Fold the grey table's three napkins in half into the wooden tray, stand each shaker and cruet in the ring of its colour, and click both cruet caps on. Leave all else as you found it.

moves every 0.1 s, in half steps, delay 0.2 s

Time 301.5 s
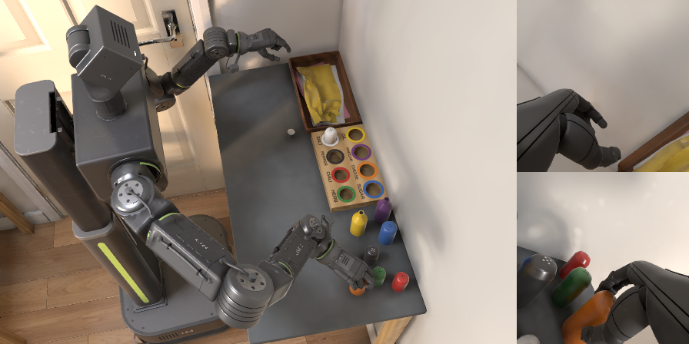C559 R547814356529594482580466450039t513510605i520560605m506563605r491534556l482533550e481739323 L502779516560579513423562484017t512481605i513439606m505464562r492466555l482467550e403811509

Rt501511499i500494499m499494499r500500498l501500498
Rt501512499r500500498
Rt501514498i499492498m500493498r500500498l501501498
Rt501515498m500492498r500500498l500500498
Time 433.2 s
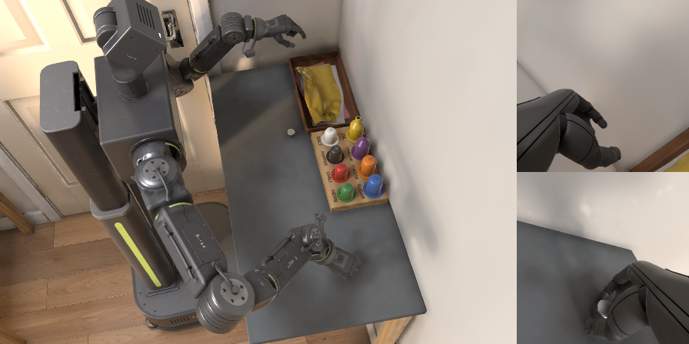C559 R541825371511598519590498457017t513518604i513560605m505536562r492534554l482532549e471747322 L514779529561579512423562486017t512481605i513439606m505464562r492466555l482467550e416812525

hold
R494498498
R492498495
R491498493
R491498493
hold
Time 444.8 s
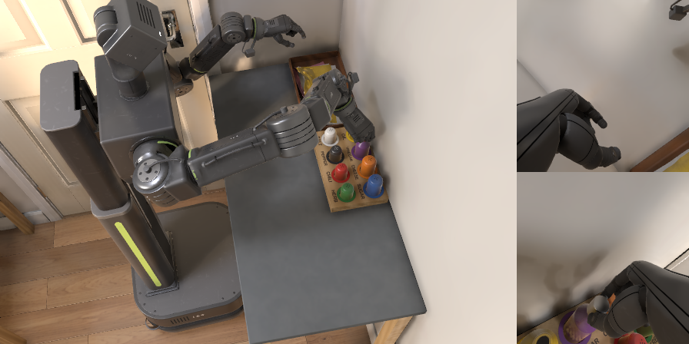C559 R558800455517598512565498424007t514526604i513554605m505537552r492536547l482535543e506724406 L513779530561579512423562485017t512481605i513439606m505464562r492466555l482467550e416812524

hold
R498510498
hold
R498512498
hold
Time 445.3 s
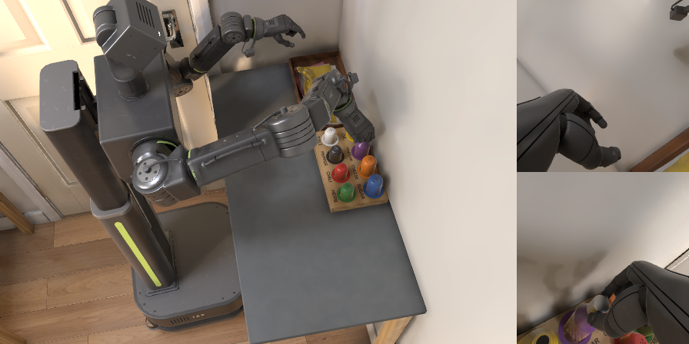C559 R558800455517598512565498424007t514526604i513554605m505537552r492536547l482535542e506724406 L513779530561579512423562485017t512481605i513439606m505464562r492466555l482467550e416812524

R498514496
hold
R500516496
R500516498
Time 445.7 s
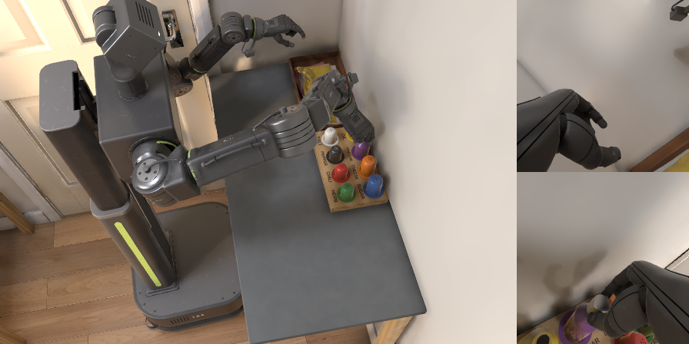C559 R558800455518598512565498424007t514526604i513554605m505537552r492536547l482535542e506725406 L513779530561579512423562485017t512481605i513439606m505464562r492466555l482467550e416812524

R500518498
hold
hold
hold
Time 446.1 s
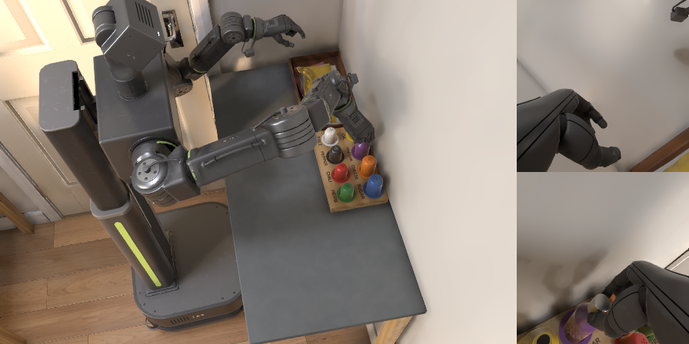C559 R558801455518598512565498424007t514526604i513554605m505537552r492536547l482535542e506725407 L513779530561579512423562485017t512481605i513439606m505464562r492466555l482467550e416812524

hold
R498510496t500515495i503484495
R498506496t500501500i500498500
R498502496t500499500i500501500
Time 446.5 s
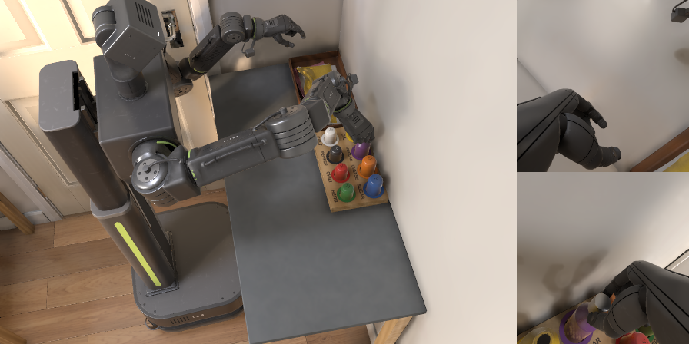C559 R558801455518598512565498424007t514526604i513554605m505537552r492536547l482535542e506725407 L513779530561579512423562485017t512481605i513439606m505464562r492466555l482467550e416812524

R498500498t500499500i500502500
R498496498t500499500i500502500
Rt500498500i500502500
R498494498t500497500i500503500
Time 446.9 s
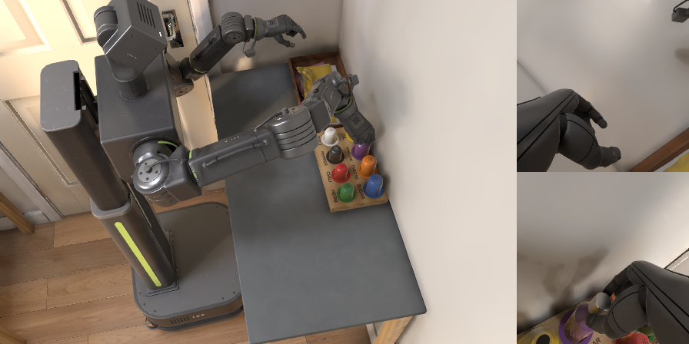C559 R558802455517598512565498424011t514524604i513556605m505537552r492536547l482535542e507725406 L514780530560579512423562485017t512481605i513439606m505464562r492466555l482467550e416812524

R498492498
R498488498t499497500i499501500m500499504r500500501l500498502
R498482498t499497500i500501500m500499505r500498505l500498504
R498476498m500500505l500499503
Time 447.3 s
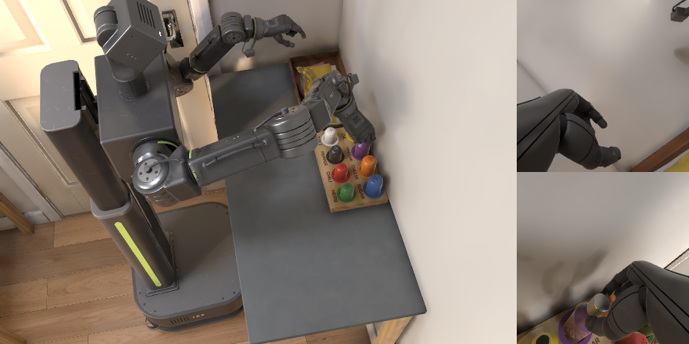C559 R558801455517598512565498424015t514521604i513559605m505537552r492536547l482535542e506725406 L513779530561579512423562485017t512481605i513439606m505464562r492466555l482467550e416812524

R498474498t499499500m500500505r500499503l500499505
R498474498m500500505r500500502
R498478498r500500502
R498482498
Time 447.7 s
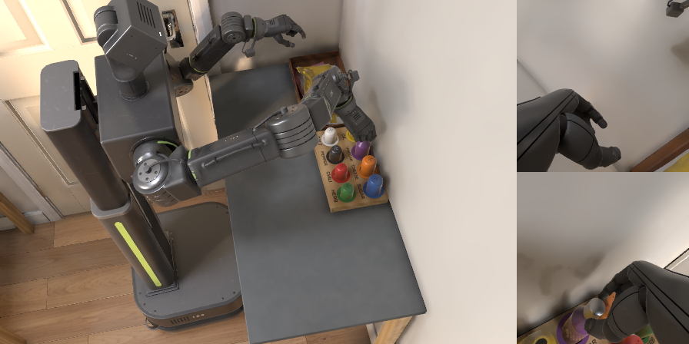C559 R558797455517598512565498424017t513519604i513560605m505537559r492534552l482533547e506723406 L513779530561579512423562485017t512481605i513439606m505464562r492466555l482467550e416812524

R498486498m500500501r500500502l500500501
hold
hold
Rr500500501
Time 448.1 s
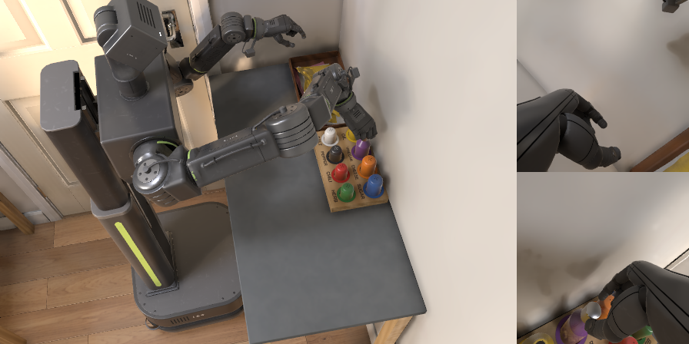C559 R558795455517598512565498424017t513519604i513560605m505536562r492534554l482532549e506722405 L513779530561579512423562485017t512481605i513439606m505464562r492466555l482467550e416812524

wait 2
Rt500505500i500497500
R500498498
Ri500497500
Rt500504500i500496500
Rt500503500
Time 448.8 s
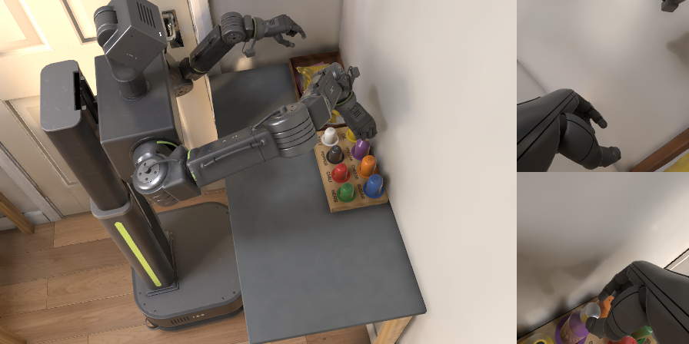C559 R558794455517598512565498424013t513522604i513558605m506536562r492534555l482532550e506721405 L513779530561579512423562485017t512481605i513439606m505464562r492466555l482467550e416812524

Rt500503500i500496500
Rt500504500i500496500
Ri500496500
Rt499504500i500496500
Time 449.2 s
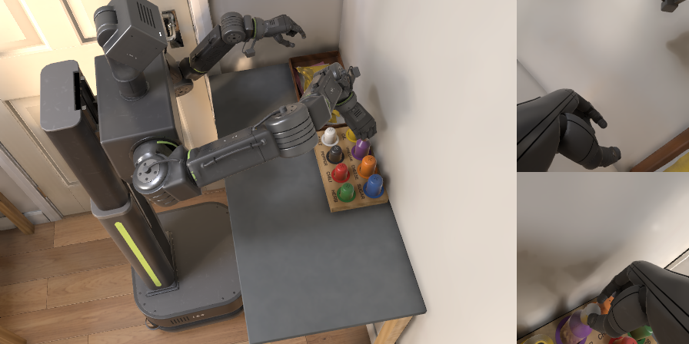C559 R558794455517598512565498424007t513526604i513554605m506536562r492534555l482532550e506722405 L513779530561579512423562485017t512481605i513439606m505464562r492466555l482467550e416812524

Rt499504500i500496500
Rt499504500i500496500
Rt500504500i500496500
Rt500504500i500496500
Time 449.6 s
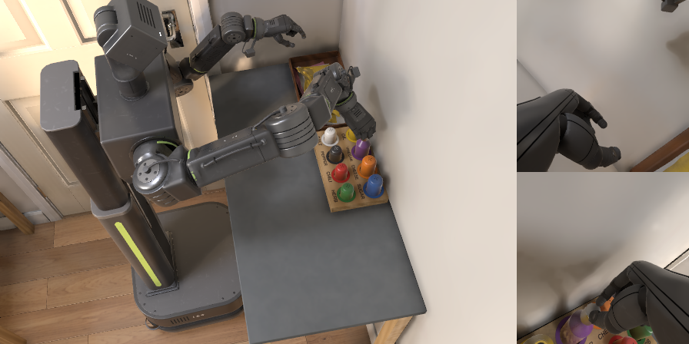C559 R558794455517598512565498424000t513530604i513550605m506536562r492534555l482532550e506722405 L513779530561579512423562485017t512481605i513439606m505464562r492466555l482467550e416812524

Rt500504500i500495500
Rt500501500i500497500
Rt501509497i502491497m500500499r500500499
Rt502520492i504480491m500500498r500500498l501501498
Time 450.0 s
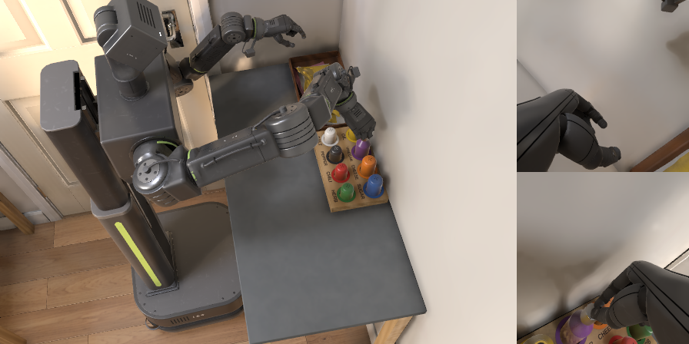C559 R558794455517598512565498424000t512534605i514546606m506536562r492534555l482532550e506722405 L513779530561579512423562485017t512481605i513439606m505464562r492466555l482467550e416812524

Rt503523490i504479489m500500497r500500497
Rt501511497i501492497m500500497l501501498
Rt502505499i501497499m500500497r500500498l501500498
Rt503504498i501497499m500500497r500500498l500500498
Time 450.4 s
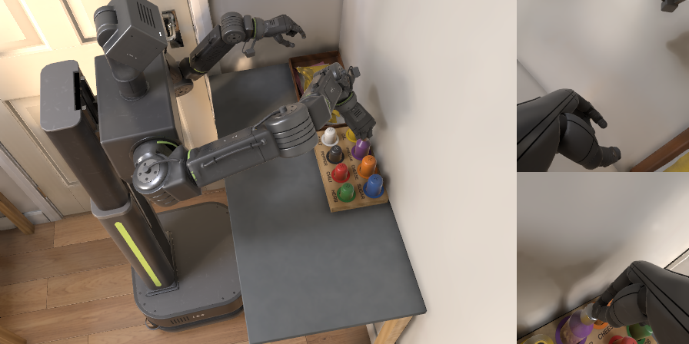C559 R558794455517598512565498424000t511536604i514542605m506536560r492534554l482533548e506722405 L513779530561579512423562485017t512481605i513439606m505464562r492466555l482467550e416812524

Rt502503498i501497499
Rm500501500r499501499
Rt501504498i501496498m500500501
hold
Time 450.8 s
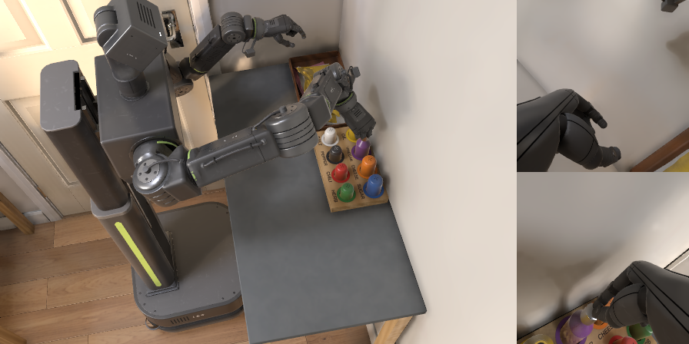C559 R558794455517598512565498424000t511535604i515544606m506537557r492534551l482533546e506722405 L513779530561579512423562485017t512481605i513439606m505464562r492466555l482467550e416812524

hold
Ri500496499
hold
R498500498i500496499
R498504498
R498510498
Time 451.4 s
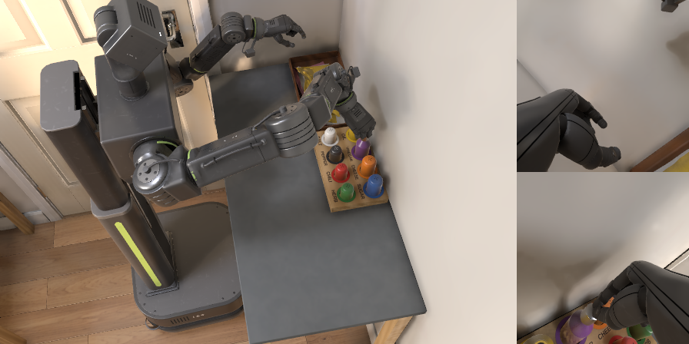C559 R558794455517598512565498424000t511535604i515544606m506537558r491534551l482533546e506722405 L513779530561579512423562485017t512481605i513439606m505464562r492466555l482467550e416812524

R498514498
R498520498
R498524498t502514495i502486494
R500526498t503524488i504476486m500500499r500500499
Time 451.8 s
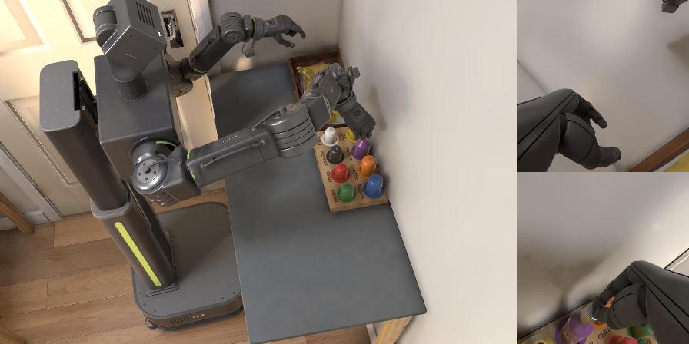C559 R558795455518598512565498424000t512535604i515543606m506537558r491534551l482533546e506722405 L513779530561579512423562485017t512481605i513439606m505464562r492466555l482467550e416812524

R500526498t505529485i507472483m500500498r500501498l500501499
R500528498m500500497l500501498
R500528498t505529485r500501498
R502530498m500500498r500501498l500501498
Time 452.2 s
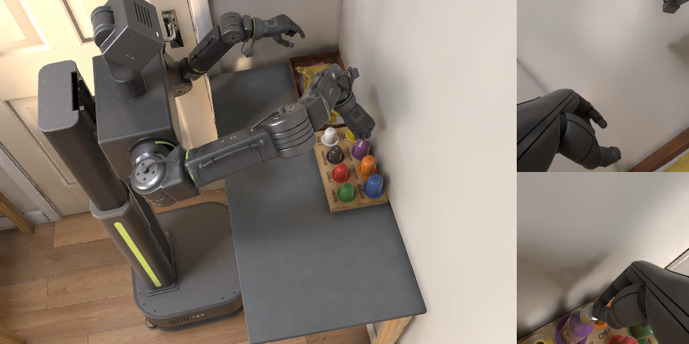C559 R558795455518598513565498424000t511536604i514542605m506537556r491535550l482534545e506723405 L513779530561579512423562485017t512481605i513439606m505464562r492466555l482467550e416812524

Rm500501498
Rt505529485i506472483
hold
Rr500500499
hold
R502530496
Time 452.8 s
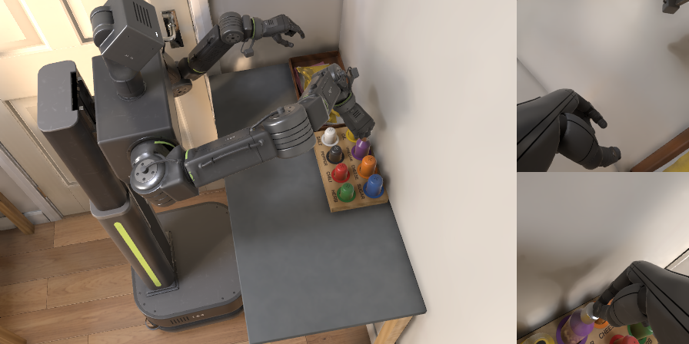C559 R558795455518598513564498424000t511537604i514542605m506538553r491536548l482535543e506723405 L513779530561579512423562485017t512481605i513439606m505464562r492466555l482467550e416812524

hold
hold
hold
hold
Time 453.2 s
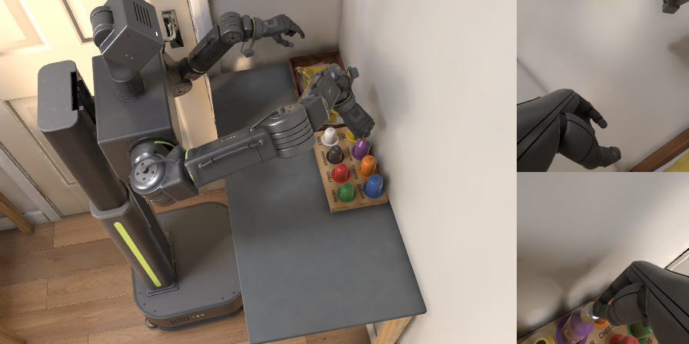C559 R558795455518598513564498424000t511538604i514542605m506538553r492536547l482535543e506723405 L513779530561579512423562485017t512481605i513439606m505464562r492466555l482467550e416812524

hold
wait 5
R504512498500500502500
R502518496
R502514496
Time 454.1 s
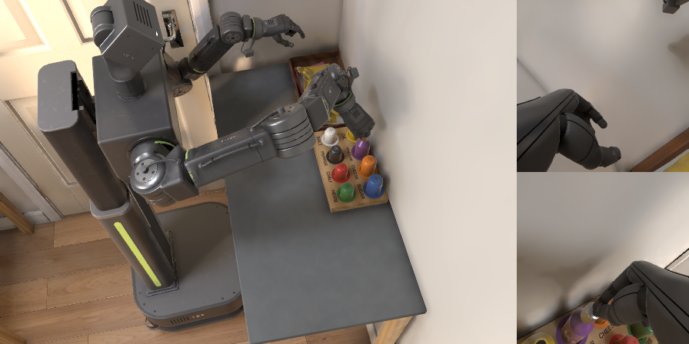C559 R558795455518598513565498424000t511538604i514542605m506538553r492536547l482535543e506723405 L513779530561579512423562485017t512481605i513439606m505464562r492466555l482467550e416812524

R500508494t507526486i505474484
R500502494498500500500i504483488
R498494496t507517491i503486491
R498492498
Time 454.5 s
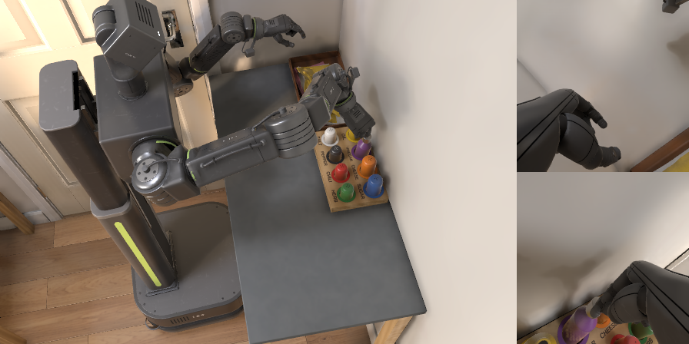C559 R558795456517598513565499424000t508547599i516530600m505538553r492536547l482535543e506723405 L513779530561579511423562485017t512481605i513439606m505464562r492466555l482467550e416812524

R496492498
Rt505490505i498511505m500499503r500499502l501499502
R498496498t505490504i498512505m500498505r500499505l501498504
Rt505491504m500498507r500499506l501498505
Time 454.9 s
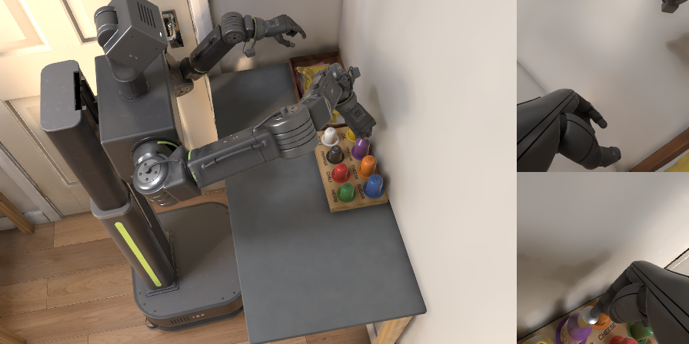C559 R558795455517598512564498424000t508547600i516530601m505539553r492536547l482535543e506722405 L514779530561579512423562485017t512481605i513439606m505464562r492466555l482467550e416812524

Rt505493503m500499506r500499505l500499504
Ri500507502m500500505r500499503l500500503
Rt505495502i500507502r500499502l500500502
Rt505499501i500504501
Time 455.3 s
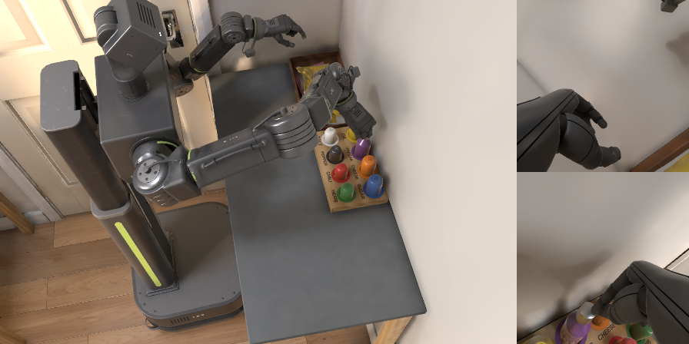C559 R558794455517598512564498424000t506541603i515536603m505537559r492534553l482533548e506722405 L514779530561579512423562485017t512481605i513439606m505464562r492466555l482467550e416812524

Rt505500500i501503501m500500499r500500499l500500499
Rm500500498l500500498
Rm500500497r500500498
Rr500501498l500500498
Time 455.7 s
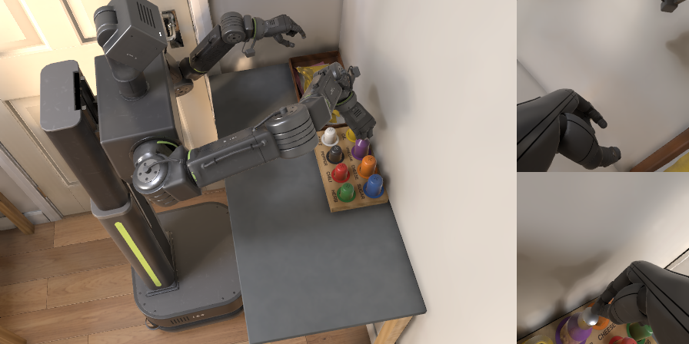C559 R558794455517598512565498424000t507541602i516536602m505537561r492533554l482533549e506722405 L513779530561579512423562485017t512481605i513439606m505464562r492466555l482467550e416812524

Rt503499501m500500498
hold
Rr500500499l501501499
Ri501503502r500500499
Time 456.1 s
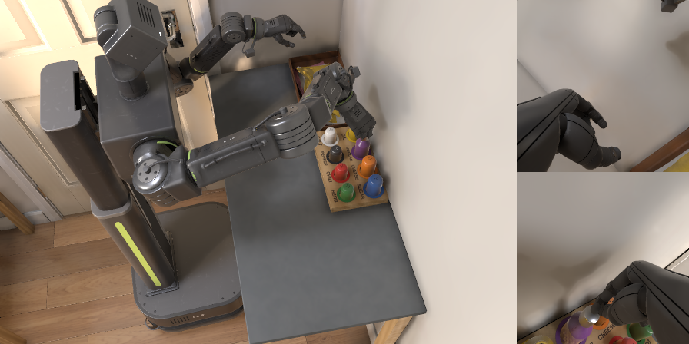C559 R558794455517598512565498424000t508542602i517535602m505537559r492534552l482533547e506722405 L513779530561579512423562485017t512481605i513439606m505464562r492466555l482467550e416812524

Rt503498501
Rt502493502i501506503m500499500r500500501l500500501
Rt502483503i500515504m500499502l500499502
Rt501478502i499523503m500499503r500498503l500499503
Rt502480501i499520501m500500504r500499503l500499503
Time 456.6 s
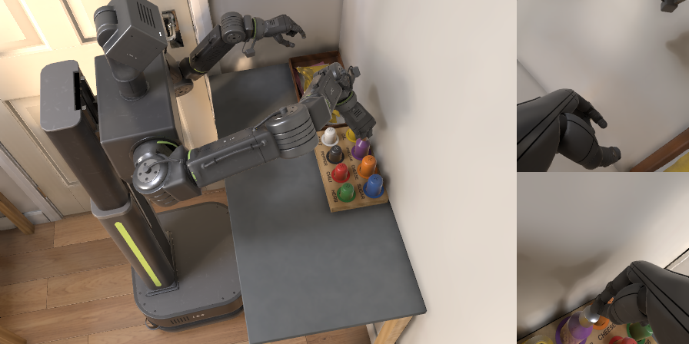C559 R558794455517598512565498424000t508541602i517537603m505537558r492534551l482534546e506722405 L513779530561579512423562485017t512481605i513439606m505464562r492466555l482467550e416812524

Rt501487499i499514499r500500502
Ri499506499
Rt501498500i498503500r500501501
Rt501500500r500500501
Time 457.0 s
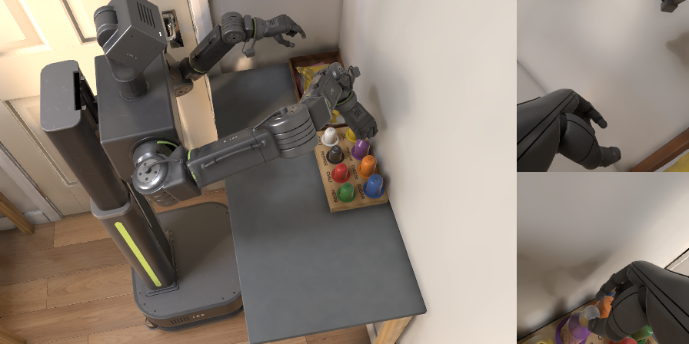C559 R558794455517598512565498424016t510519604i517559606m505536562r492533554l482533549e506722405 L513779530561579512423562485017t512481605i513439606m505464562r492466555l482467550e416812524

Rt502500501i498500500
hold
hold
Rt501501500i499499500
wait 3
R498500498
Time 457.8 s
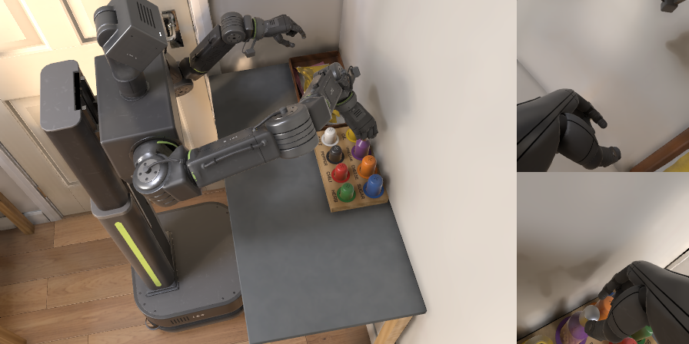C559 R558794455517598512565498424019t512518605i513561606m505537562r492534555l482533550e506722405 L513779530561579512423562485017t512481605i513439606m505464562r492466555l482467550e416812524

R496504500
R496510502
R496512502500500502500
R498514500
R498514498
R498514498
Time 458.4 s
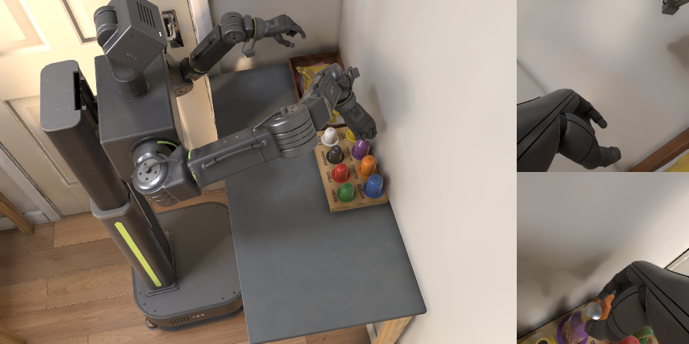C559 R558796456517598512565498424019t512518605i513561606m505537562r492534555l482533550e506723405 L513779530561579512423562485017t512481605i513439606m505464562r492466555l482467550e416812524

R498514498
R498514498
R498510498
R498506498
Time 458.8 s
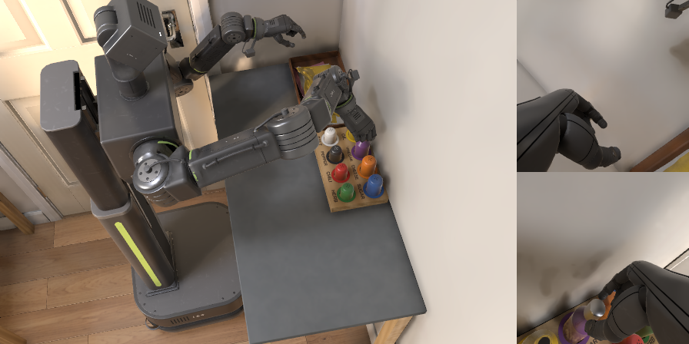C559 R558798456517598512565498424019t512518605i513561606m505537562r492534555l482533550e506724406 L513779530561579512423562485017t512481605i513439606m505464562r492466555l482467550e416812524

hold
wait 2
Rt500503500i499497500
Rt500505500i499494500
Rt500505500i500494500
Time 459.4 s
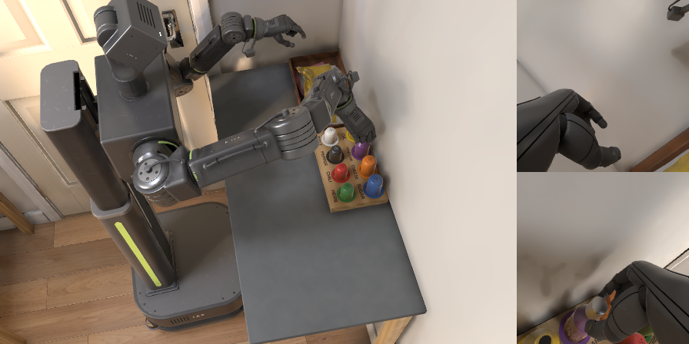C559 R558799456517598512565498424019t512518605i513561606m505537562r492534555l482533550e507725406 L513779530561579512423562485017t512481605i513439606m505464562r492466555l482467550e416812524

Rt500505500i500493500
Rt500504500i501493500
Rt500500499i500497499
Rt500506498i501493497m500500499r500500499
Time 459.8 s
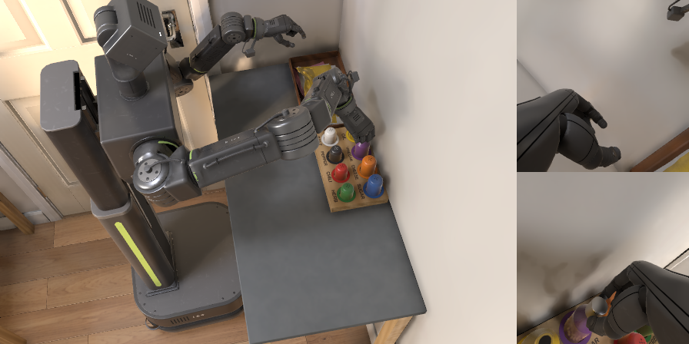C559 R558799456517598512565498424011t512523605i512555606m505537562r492534555l482533550e507725406 L513779530561579512423562485017t512481605i513439606m505464562r492466555l482467550e416812524

Rt501512497i502489496m500500497r500500498l501500498
Rt501515496i502487496r500500497
Rm500500497
Rm500500497r500500498l501500498
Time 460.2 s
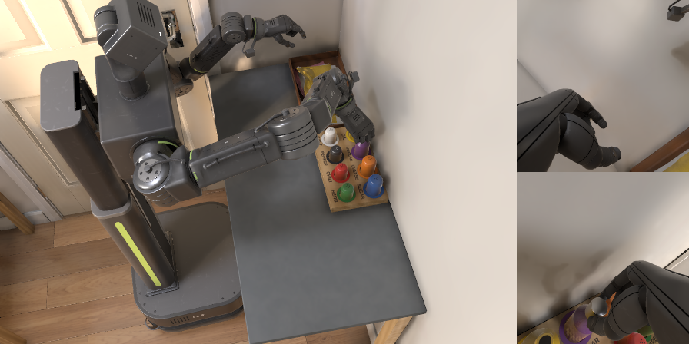C559 R558800456516598512565498424009t512523604i513553605m505537561r492534554l482533549e507725406 L514780530561579512423562485017t512481605i513439606m505464562r492466555l482467550e416812524

Rr500500498
Rm500500497r500500498l500500498
hold
Rt502513497m500500497r500500498l500500498
hold
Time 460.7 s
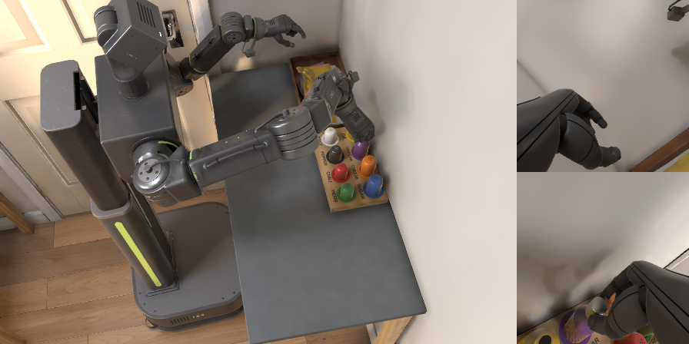C559 R558800456517598512565498424009t512524604i513553605m506537557r492533551l483533546e507725406 L514779530561579512423562485017t512481605i513439606m505464562r492466555l482467550e416812524

hold
R498496498m500501498r500501498l500501499
R498494498
R498492498
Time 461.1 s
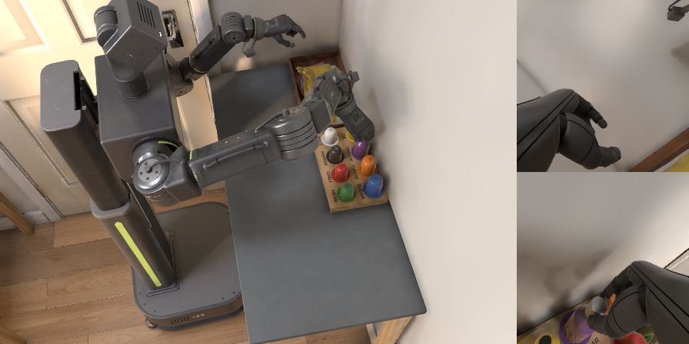C559 R558800456517598512565498424009t513524604i513553605m506537554r492533549l483533545e507725406 L514779530561579512423562485017t512481605i513439606m505464562r492466555l482467550e416812524

R498492498
R498492498t501513496r499501499l500501499
hold
R498494498
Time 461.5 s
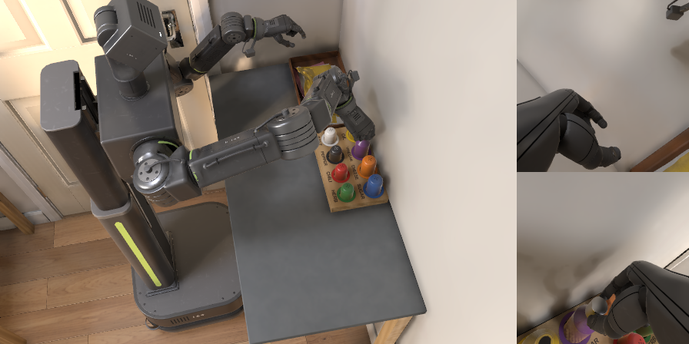C559 R558799456517598512565498424009t513524604i513553605m506538553r492534548l482534544e507725406 L514779530561579512423562485017t512481605i513439606m505464562r492466555l482467550e416812524

hold
hold
hold
hold
R498500498
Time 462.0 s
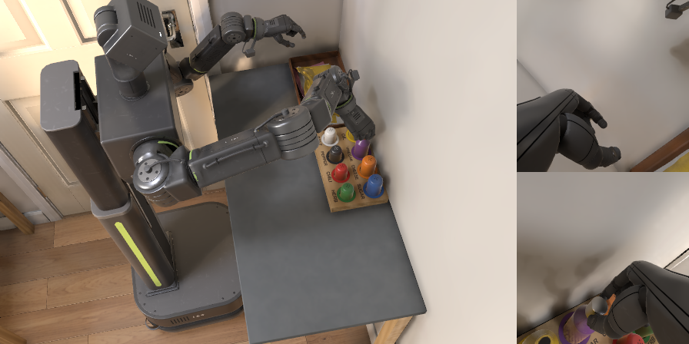C559 R558798456517598512565498424009t513524604i513553605m506538553r491535547l482535543e507725406 L514779530561579512423562485017t512481605i513439606m505464562r492466555l482467550e416812524

R498502498
R498504498
R498504498
R498504498
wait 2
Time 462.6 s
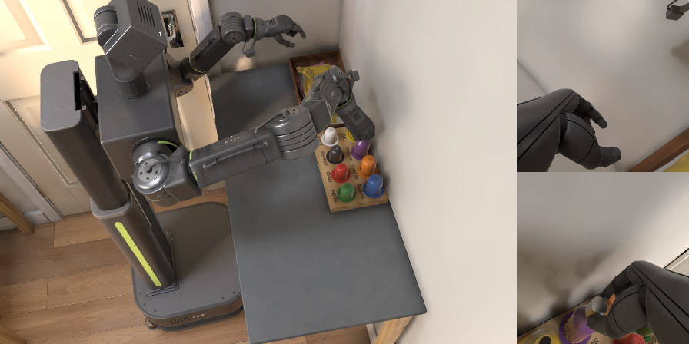C559 R558799456516598512565498424009t513524604i513553605m506538553r491535547l482535543e507725406 L514779530561579512423562485017t512481605i513439606m505464562r492466555l482467550e416812524

hold
Rt501509497i502490497r500501500
Rt500503499i500496499
Rt500499500i500501500r500499500
Rt500499500i500502500r500499500
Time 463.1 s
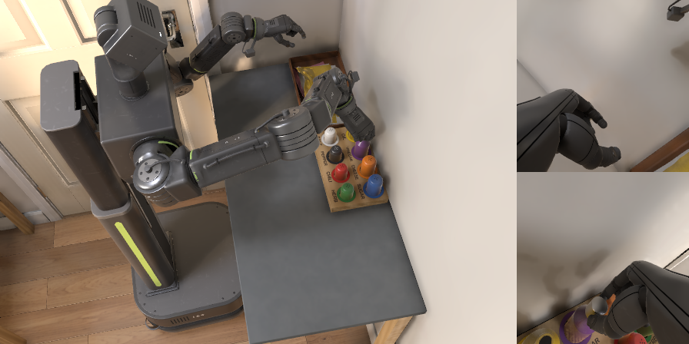C559 R558800456516598512565498424009t513524604i513553605m506538553r491535547l482535543e507726406 L514779530561579512423562485017t512481605i513439606m505464562r492466555l482467550e416812524

Rt500499500i500502500
Rt500498500i500502500
R498500496t500495500i500506500m500500501r500500501l500500501
Ri500505500m500499505l501498502
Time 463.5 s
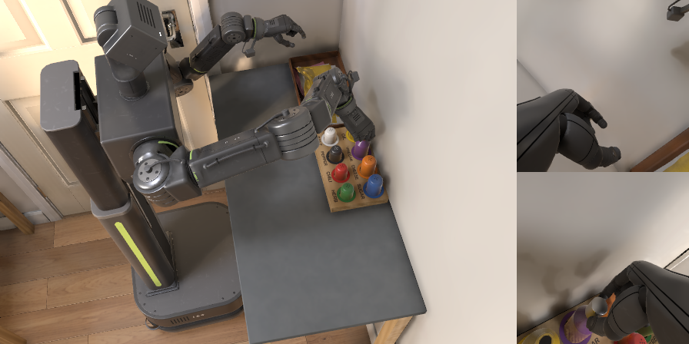C559 R558799456517598512565498424013t512522604i513556606m506538553r492535547l482535543e507726406 L513779530561579512423562485017t512481605i513439606m505464562r492466555l482467550e416812524

Rm500498506r500499505l500499504
Rt500499500m500499506r500499504l500499503
Rm500500505
Rr500500502l500500501
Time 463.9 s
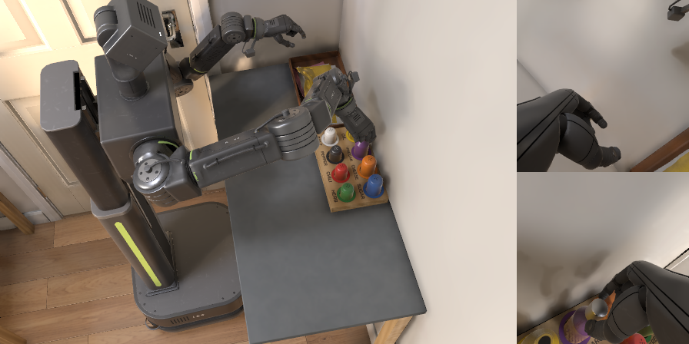C559 R558800456517598512565498424019t512517604i513561606m506536558r492534550l482533546e507726406 L514779530561579512423562485017t512481605i513439606m505464562r492466555l482467550e416812524

Rl500500501
Rr500500502l500500501
Rr500500502l500500501
Rm500500501l501500501
Rr500500502l501500501
Rl500500501
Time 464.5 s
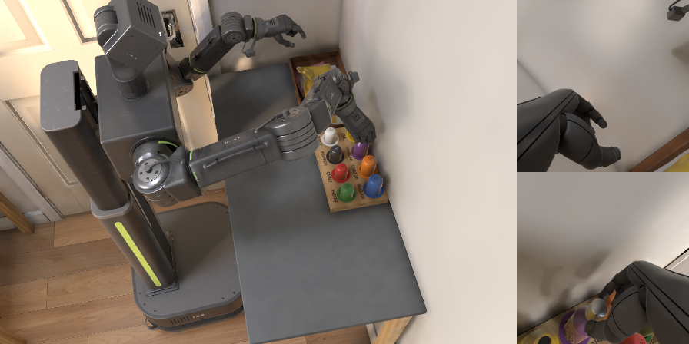C559 R558800456517598512565498424019t512517604i513561606m506537562r492534555l482533548e507726406 L513779530561579512423562485017t512481605i513439606m505464562r492466555l482467550e416812524

Rl500500501
Rl500500501
hold
R498496498t500499500i500501500
R498490498
R498484498
R498480498e496486502
R498476498
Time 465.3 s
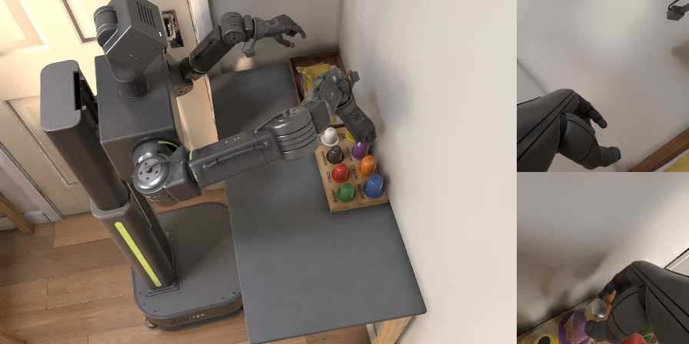C559 R558799456517598512565498424020t512517604i513562606m506537562r492534556l482533550e507725406 L514779530561579512423562485017t512481605i513439606m505464562r492466555l482467550e416812524

R498474500
R496470498
R490468497500498498500e494476494
R482466495502492498500e493466487
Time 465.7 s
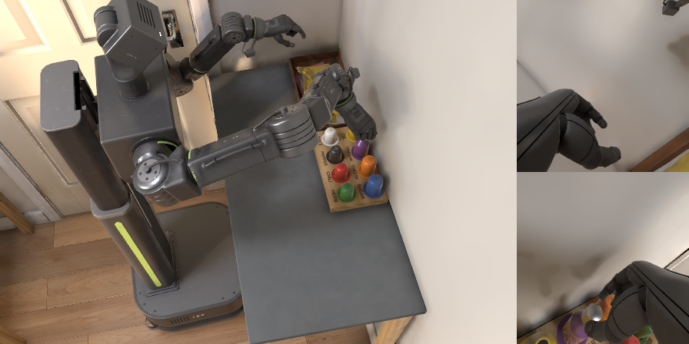C559 R558795456517598512565498424020t512516604i513562606m506537562r492534556l482533550e506723405 L513779530561579512423562485017t512481605i513439606m505464562r492466555l482467550e416812524

R472468494502484498500e492460479
R460476497500476500500e492464473
R448486504500468500500e492468471
R441494513500460500500e494474475
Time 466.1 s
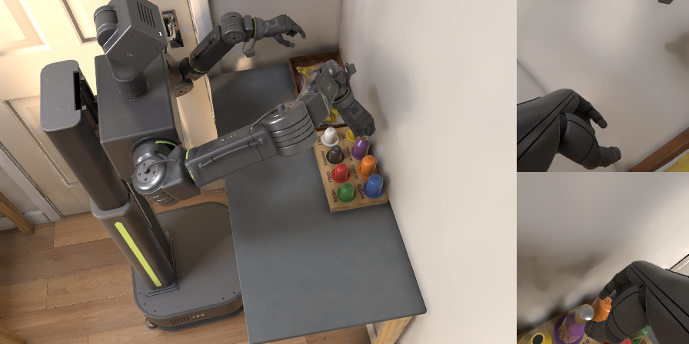C559 R555790455517598513568498427020t512516604i513562606m506537562r492534556l482533550e505718403 L513780530561579512423562485017t512481605i513439606m505464562r492466555l482467550e416812524

R436502521500456500500e494478479
R434506529500454502500e495482486
R433508533500452502500
R433508535500452502500
